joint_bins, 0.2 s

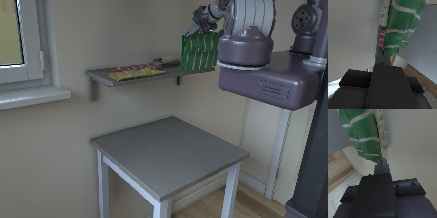R joints 17 -5 34 126 -26 -31 -77, 472 -265 1306, 82 -2 -58, 58 -2 82, 3. L joints -44 22 7 122 67 -37 -124, 478 -48 1307, 81 -2 -58, -58 2 -82, 2. Torso joints 962. Base. Camera -332 803 1407, 70 -63 -35, -66 -75 5

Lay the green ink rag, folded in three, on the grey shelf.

130 134 125 122 122 130 132 0 129 133 126 122 130 129 124 0 128 128 128 128
